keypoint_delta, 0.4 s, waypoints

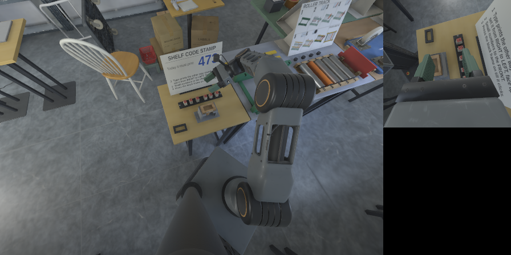R 91 527 450, -78 58 -24, -27 3 96, 60. Base. Camera 1525, 0 93 37, 100 0 0

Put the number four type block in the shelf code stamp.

R396553521522505481501503473 B500500500
